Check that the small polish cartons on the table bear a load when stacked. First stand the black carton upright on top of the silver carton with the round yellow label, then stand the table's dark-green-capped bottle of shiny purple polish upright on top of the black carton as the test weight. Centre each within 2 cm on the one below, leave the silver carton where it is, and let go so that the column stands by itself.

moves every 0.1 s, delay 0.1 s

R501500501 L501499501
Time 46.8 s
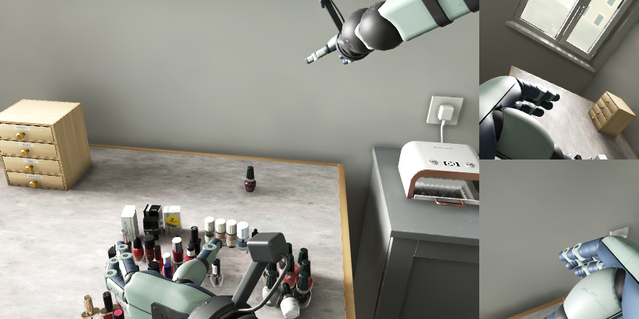C529 R546563474448556564578500563081t513490603i518589604m503590605r489590602e588504381 L482577340496515599600496505080t513510603i518411604m503411605r489410602e545548239

R501502501 L501501501
R501507501e499508500 L501507500e499507501
R502514500e500516500 L501514500e500515500
R501521500e499521500 L501521500e499522500
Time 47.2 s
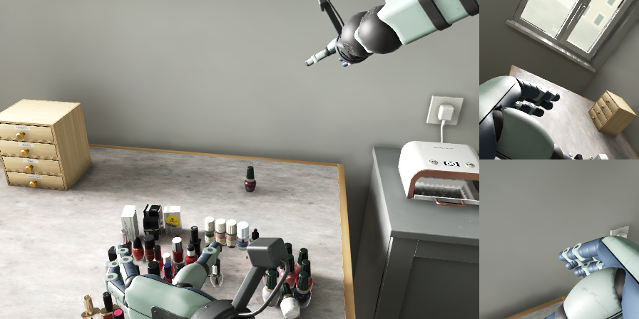C529 R546565474448556564577500563081t513490603i518589604m503590605r489590602e588505381 L482579340496515599600496505080t513510603i518411604m503411605r489410602e545549239

R501526500e496522502 L502525501e498524501
R501526501e496523502 L502526500e498524501
R501524501e497522501 L501523501e498522501
R502522500e498522500 L501520501e499521501
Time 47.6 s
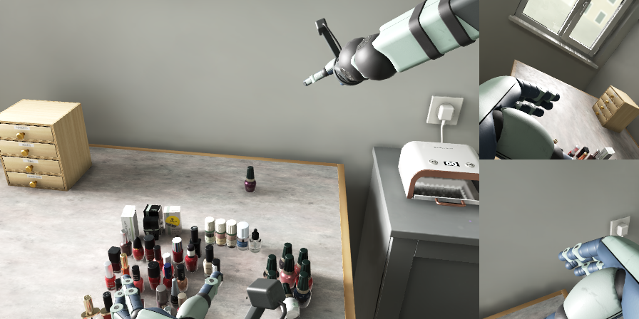C529 R546575474448556564578500563081t513490603i518589604m503590605r489590602e587514381 L482590340496515599600496505080t513510603i518411604m503411605r489410602e545558239

R502521500e499521500 L501519501e499521501
R501519500e500521500 L501519500e500521500
R501520501e499521501 L501520500e499521500
R501520501e499521500 L501519500e500520501
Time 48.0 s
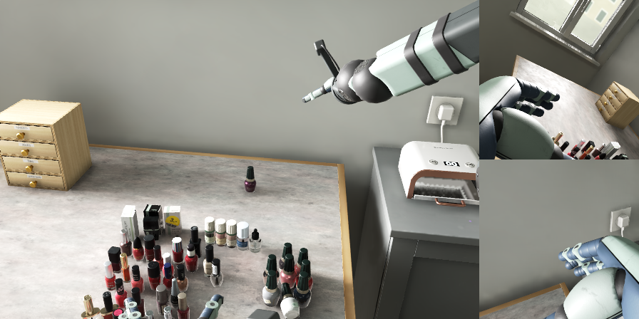C529 R546584474448556564577500563081t513490603i518589604m503590605r489590602e587523381 L482598340496515599600496505080t513510603i518411604m503411605r489410602e545567239

R501520501e499521500 L501519501e500520501
R501520500e499521500 L502520501e499521501
R502518500e501521499 L502518500e500520500
R502512500e503518498 L501511500e502516500
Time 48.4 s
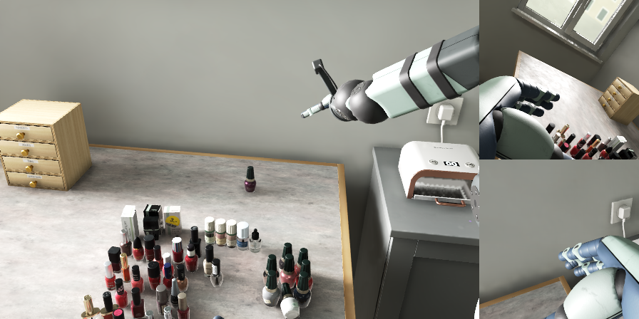C529 R546593474448556564578500563081t513490603i518589604m503590605r489590602e587532381 L482607340496515599600496505080t513510603i518411604m503411605r489410602e545576239

L501504500
R501500501
hold
hold
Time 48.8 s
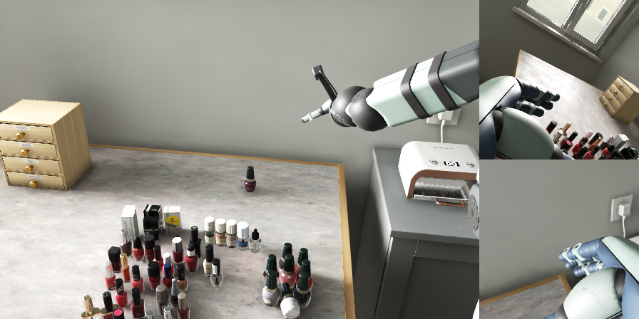C529 R546595474448556564577500563081t513490603i518589604m503590605r489590602e588536381 L482609340496515599600496505080t513510603i518411604m503411605r489410602e546580239

hold
hold
Rr500498500
Ri501500500m501500500r500479500
Ri502500500r501453487
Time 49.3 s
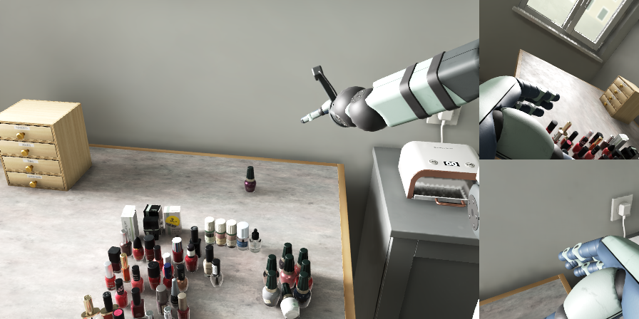C529 R546595474448556564578500563081t513490603i518589604m503590605r489589602e588536381 L482609340496515599600496505080t513510603i518411604m503411605r489410602e546580239

Rm502500500r502449465
Rr502465454
Rr501488467
Rr501498484
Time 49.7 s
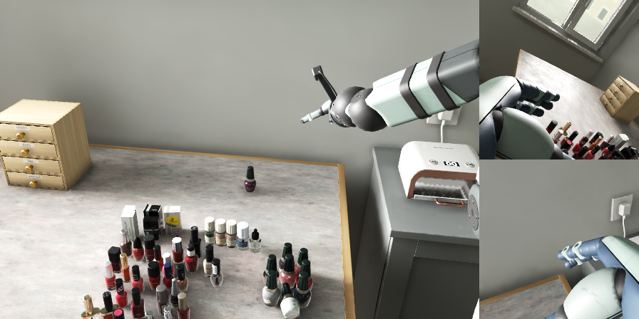C529 R546595474448556564578500563081t513490603i520589604m505590605r491534565e588536381 L482609340496515599600496505080t513510603i518411604m503411605r489410602e545580239

Rr500500495
R500500500t500502501i500495501m500498500
R496501500499499500500t500505501i500492501m500494500
R491503499499497499500t500508501i500489501m500491500
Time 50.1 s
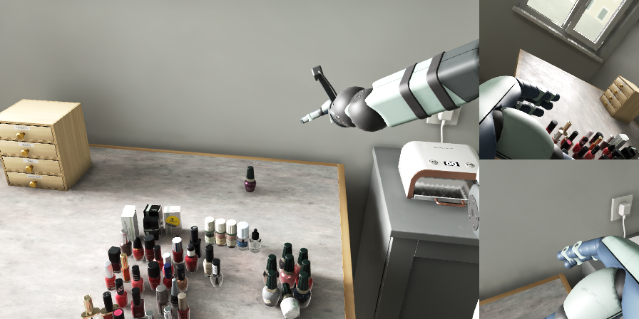C529 R546595474448557564577500564081t513491604i520584605m505588605r491534556e588536381 L482609340496515599600496505080t513510603i518411604m503411605r489410602e545580239

R481507497498494497500t500510501i500489500m500489500e494500513
R471510496497492495500t500511500i500489500m500489500e491500517
R462512495496490494500t500512500i500489500m500489500
R455514494496488493500t500511500i500495500m500489500 L501499501
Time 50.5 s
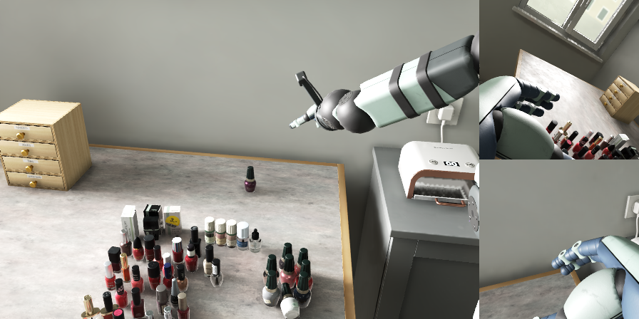C529 R536598472445561557571498570059t513502605i520572605m505576605r491534556e586536385 L482609340496515599600496505080t513510603i518411604m503411605r489410602e546580239

R452515492495487493500t500505500i500496500m500495500
R451515492495487493500t500504500i500497500m500495500
R451516492495487493500t500504500m500496500
R451516493495487493500t500499500i501500500m500499500
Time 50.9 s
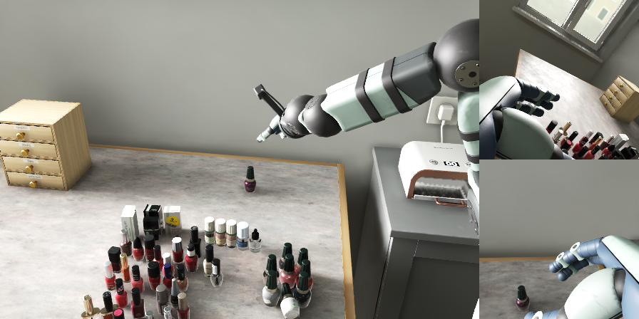C529 R515605469443571542557497582045t513510605i520567606m505568605r491534556e577540389 L482609340496515599600496505080t513510603i518411604m503411605r489410602e546580239

R451515493495487493500t500509499i500495499m500495499r500500499
R452515493495487493500t500501500i500499500m500499500r501500500
R451515493495487494500t500506500i500497500m500497500r500500499
R451515493495487494500t500499500i500501500m500501500r500500501
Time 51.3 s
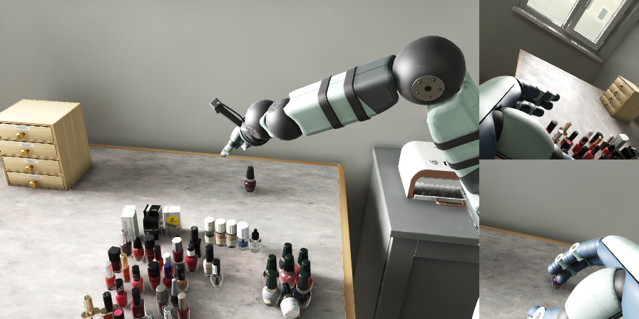C529 R494612465445580526540498591037t513515604i520564605m505564605r492534555e566546394 L482609340496515599600496505080t513510603i518411604m503411605r489410602e546580239

R451516492495487493500t500499500i500501500m500501500
R451516493495487493500
R452518494495487493500
R454521496495487494500
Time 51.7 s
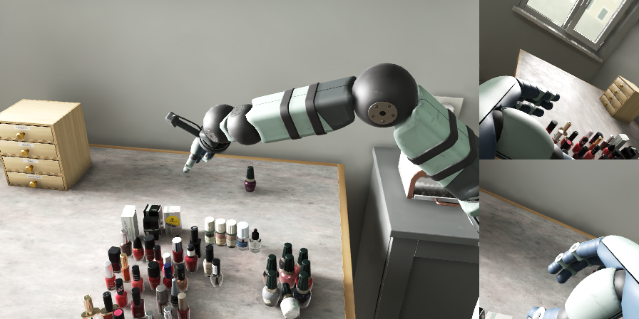C529 R473619461451586510523502597038t513514604i520565605m505565605r492534556e554557400 L482609340496515599600496505080t513510603i518411604m503411605r489410602e546580239

R459525498497490495500
R466528501498493497500
R474529502
R482526504
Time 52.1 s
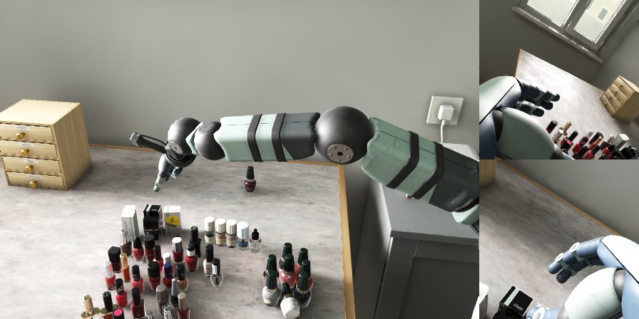C529 R456631461457590499510505599039t513514604i520565605m505565605r492534556e543576406 L482609340496515599600496505080t513510603i518411604m503411605r489410602e546580239

R490519503
R495512502
hold
R502501500
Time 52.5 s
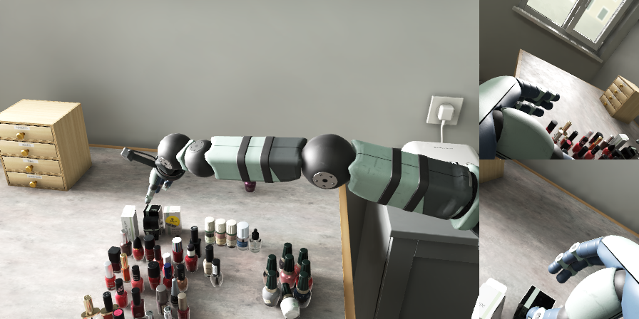C529 R452639462456590499510505599039t513514604i520565605m505565605r492534556e539590410 L482609340496515599600496505080t513510603i518411604m503411605r489410602e546580239

hold
hold
hold
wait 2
R503498500
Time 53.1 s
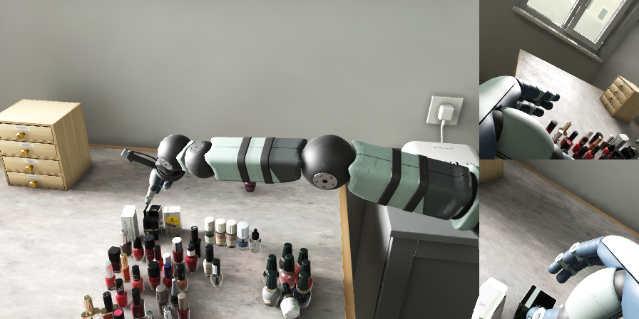C529 R452639462456590499510505599039t513514604i520565605m505565605r492534556e539589410 L482609340496515599600496505080t513510603i518411604m503411605r489410602e546580239

hold
R503499500
hold
hold
R502501501
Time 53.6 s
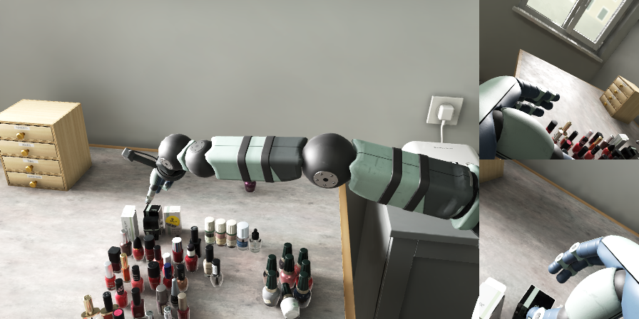C529 R452639462456590499510505599039t513514604i520565605m505565605r492534556e539589410 L482609340496515599600496505080t513510603i518411604m503411605r489410602e546580239

R501505502
R501510503500501500500
R501515504
R501515503
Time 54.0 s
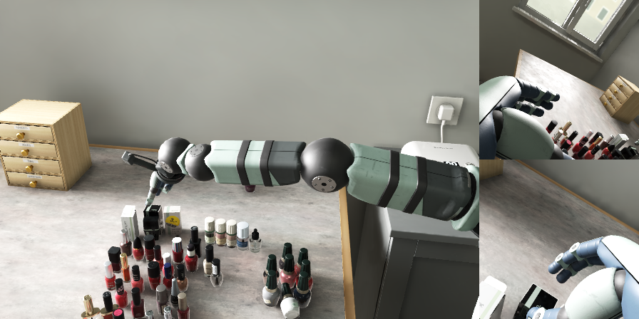C529 R452641463456590500511505599039t513514604i520565605m505565605r492534556e539591410 L482609340496515599600496505080t513510603i518411604m503411605r489410602e546580239

R501513502
R502510500
R502508500
R502505499
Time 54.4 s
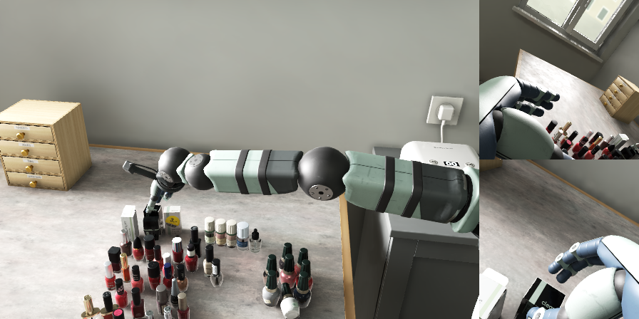C529 R451647463456590500511505599039t513514604i520565605m505565605r492534556e539596412 L482609340496515599600496505080t513510603i518411604m503411605r489410602e546580239

R502502500
R503500500
hold
hold
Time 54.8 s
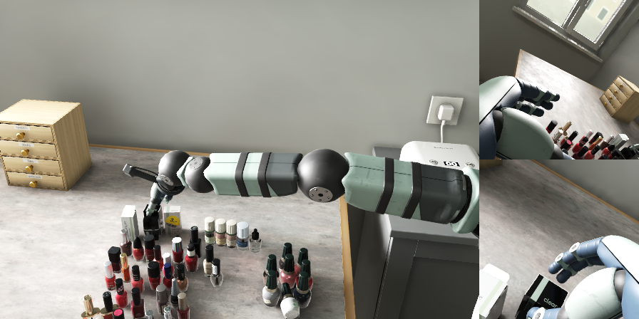C529 R451648464456590500511505599039t513514604i520565605m505565605r492534556e538597412 L482609340496515599600496505080t513510603i518411604m503411605r489410602e546580239

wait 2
R502499500500501501500
R502500499
hold
R502501499
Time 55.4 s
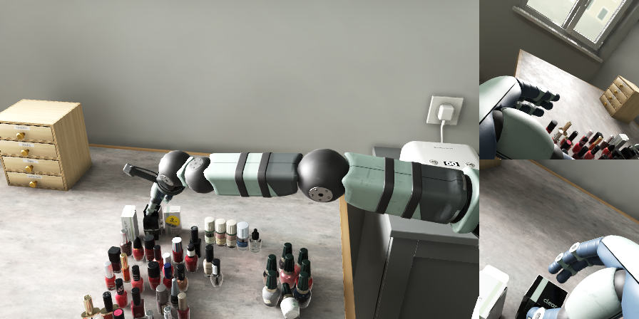C529 R451648463455589500512505599039t513514604i520565605m505565605r492534556e538597411 L482609340496515599600496505080t513510603i518411604m503411605r489410602e546580239

R503502500
R503502500
R502501500
R502501500
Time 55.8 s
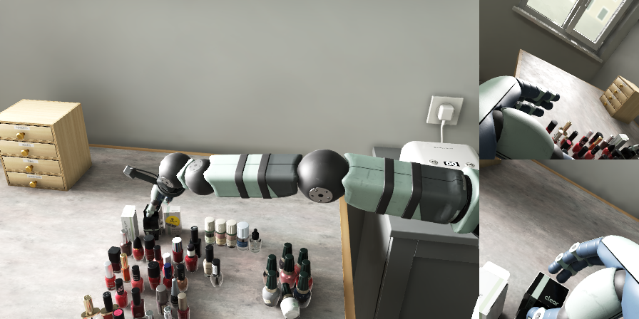C529 R451649463455589500512506599039t513514604i520565605m505565605r492534556e538597411 L482609340496515599600496505080t513510603i518411604m503411605r489410602e546580239

R503502500
R502499500
R502499500
hold
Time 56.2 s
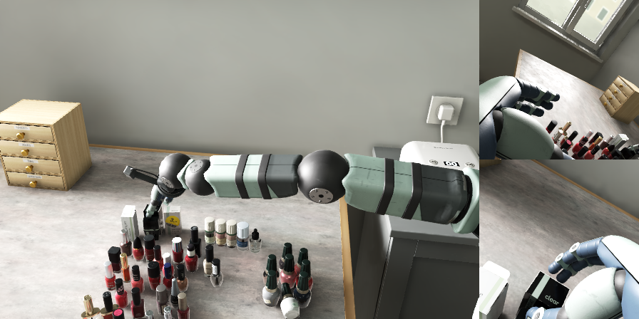C529 R451649463455589500512506599039t513514604i520565605m505565605r492534556e538598411 L482609340496515599600496505080t513510603i518411604m503411605r489410602e546580239

hold
hold
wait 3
R503500500
R503501500
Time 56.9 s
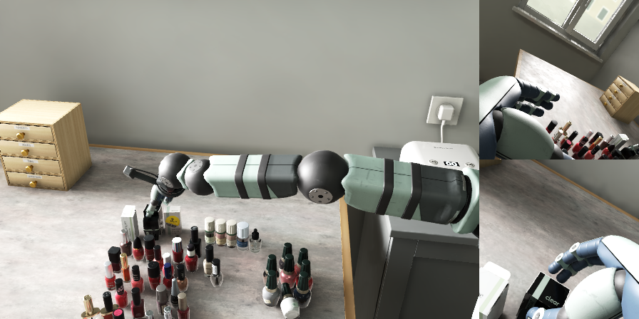C529 R451649463455589500512506599039t513514604i520565605m505565605r492534556e538598411 L482609340496515599600496505080t513510603i518411604m503411605r489410602e546580239

R503502500
R502499500t499500500
hold
hold
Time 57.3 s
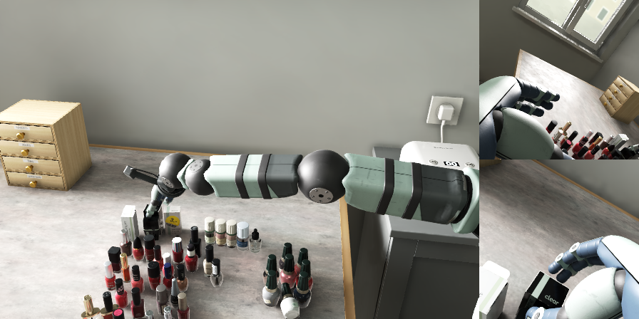C529 R451649463455589500512506599039t513514604i520565605m505565605r492534556e538597411 L482609340496515599600496505080t513510603i518411604m503411605r489410602e546580239

Rr500500499
hold
hold
R503500500500499499500
hold
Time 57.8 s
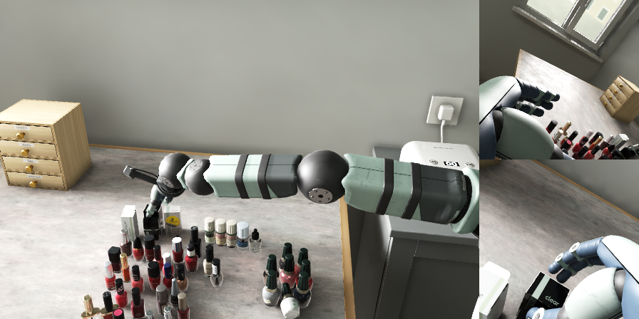C529 R451649463455590500512506599039t513513604i520565605m505565605r492534555e538597411 L482609340496515599600496505080t513510603i518411604m503411605r489410602e546580239

R502499500500500500500t499500500
R502499500
hold
hold
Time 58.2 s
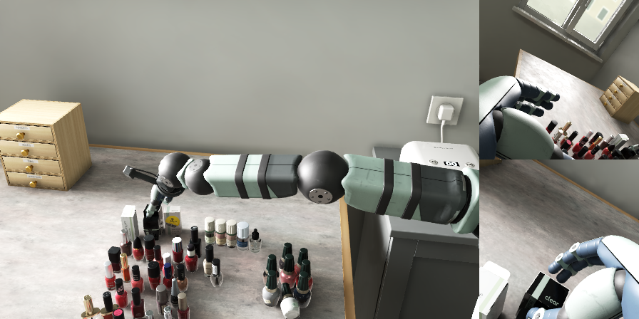C529 R451649463456590500511505599039t513513604i520565605m505565605r492534555e538598412 L482609340496515599600496505080t513510603i518411604m503411605r489410602e546580239

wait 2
Rt500501500i500499500
Rt500504500i500496500m500496500
R503499500t500505500i500495500m500495500
Rt500505500i500495500
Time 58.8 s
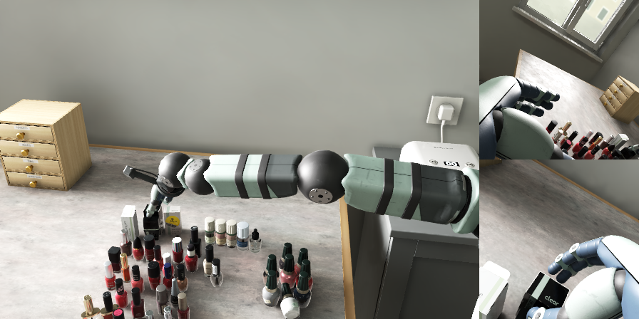C529 R451649463456590500511505599036t513515605i520563605m505563605r492534555e538598412 L482609340496515599600496505080t513510603i518411604m503411605r489410602e546580239

Rt500504500i500495500m500495500
Rt499504500i500495500m500495500
Rt499504500i500495500m500495500
R502499500501500500500t499504500i500495500m500495500
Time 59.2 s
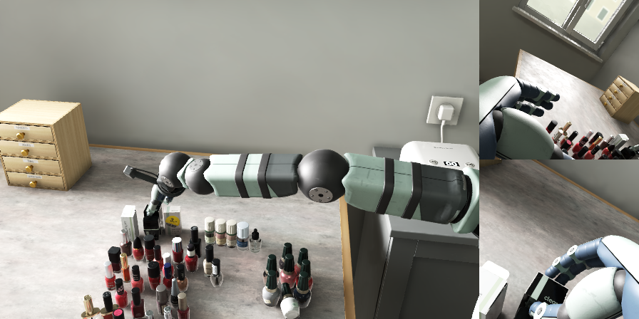C529 R452649463456590500511505599026t513519605i520557605m505558605r492534555e538597411 L482609340496515599600496505080t513510603i518411604m503411605r489410602e546580239

Rt500502500i500499500m500499500
Rt500507498i500498499m500498499r500500499
Rt501510497i499497498m500497498r500500497
R503498500i499496499
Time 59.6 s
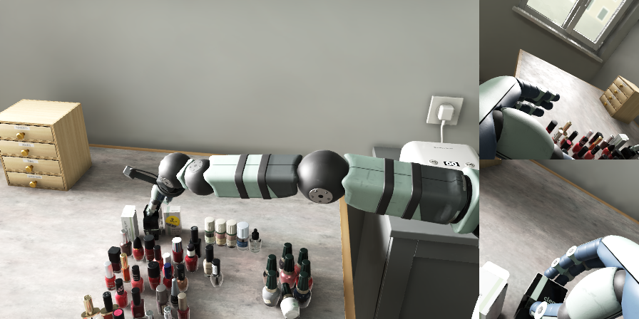C529 R451649463456590501511505599024t513520605i520556605m505557605r492534555e538597411 L482609340496515599600496505080t513510603i518411604m503411605r489410602e546580239

R503494500t500507499m500496499
R502487499t500506499r500500498
R502481499r500500498
R502474500i500496499r500500498
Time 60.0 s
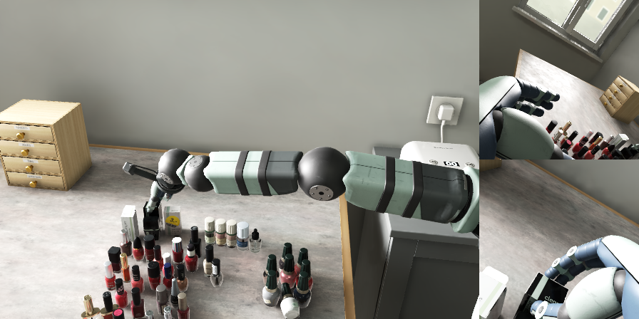C529 R451646463456590501511505599023t513521604i520556605m505556605r492534552e538596411 L482609340496515599600496505080t513510603i518411604m503411605r489410602e546580239

R503469500r500501498
R504466500
R505467500500499500500
R512476502499496500500
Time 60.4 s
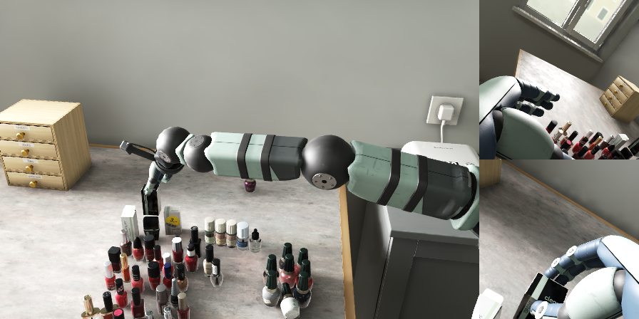C529 R452633463456590501511505599023t513521604i520556605m505556605r492535549e539590411 L482609340496515599600496505080t513510603i518411604m503411605r489410602e546580239

R520490501499492500500
R524498499500490500500
R523502498500491500500t501508499
R518503499500493499500i499496499m500495498r500501499
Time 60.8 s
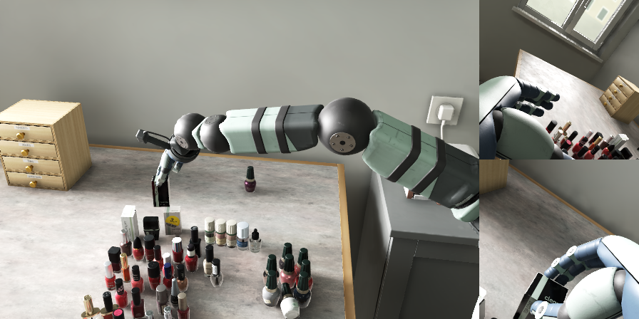C529 R459629463456590496500505600023t513521604i520556605m505556605r492535549e545573410 L482609340496515599600496505080t513510603i518411604m503411605r489410602e546580239

R512502499500496499500m500496499e507490506
R506501500500498500500t501507499e504496505
hold
R502499500
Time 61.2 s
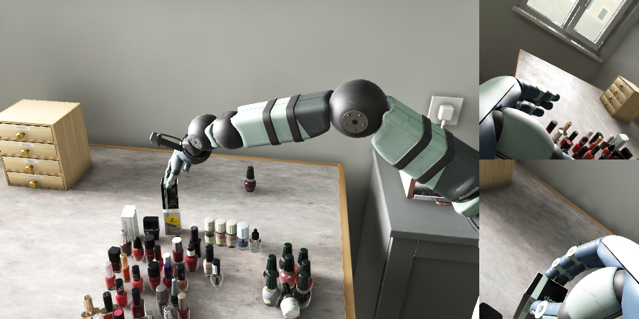C529 R463630463457590493494505600023t513520605i520556605m506556605r492536548e549566412 L482609340496515599600496505080t513510603i518411604m503411605r489410602e546580239

hold
hold
R501501501
R500502501501500499500
R500503501502501498500
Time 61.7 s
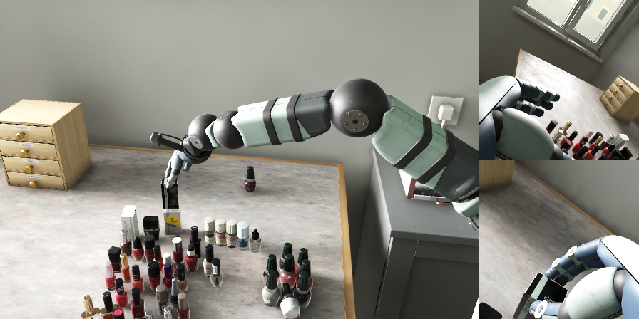C529 R463630462457590493494505600023t513520605i520556605m506556605r492536548e549566411 L482609340496515599600496505080t513510603i518411604m503411605r489410602e546580239

R500504501
R501504501
hold
R502501500
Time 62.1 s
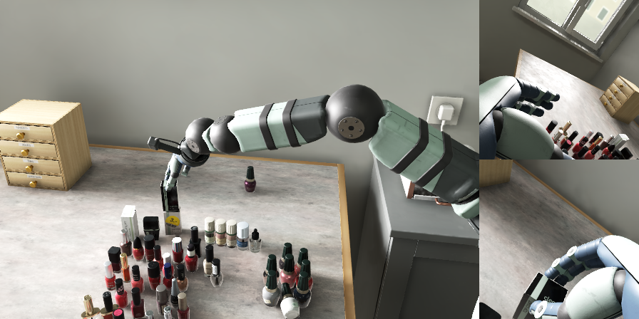C529 R463632463459591495495503600023t513520605i520556605m506556605r492536548e548568411 L482609340496515599600496505080t513510603i518411604m503411605r489410602e546580239

R501502500
hold
R501502500
hold
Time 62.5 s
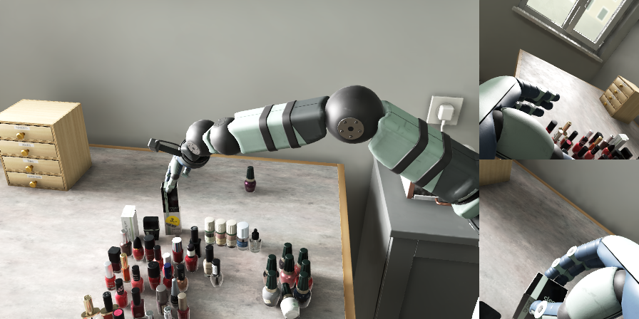C529 R463633463458591495495503600023t513520605i520556605m506556605r492536548e548569411 L482609340496515599600496505080t513510603i518411604m503411605r489410602e546580239

R502502501
R501499500
R501499500
hold
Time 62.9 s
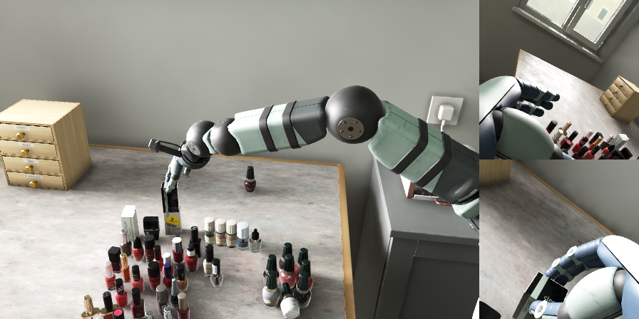C529 R463633463458591495495503600023t514520605i520556605m506556605r492536548e548569411 L482609340496515599600496505080t513510603i518411604m503411605r489410602e546580239

hold
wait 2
Rt500504499i500499499m500498499
Rt501500500i500499500m500499500
Rt500499500i500501500m500501500
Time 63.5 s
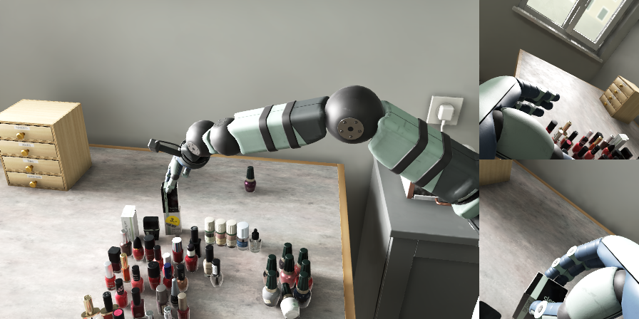C529 R463633463458591495495503600024t514520605i520556605m506556605r492536548e548569411 L482609340496515599600496505080t513510603i518411604m503411605r489410602e546580239

hold
Rt500499500i500501500m500502500
Rt500499500i500502500m500502500
Rt500495500i500505500m500505500
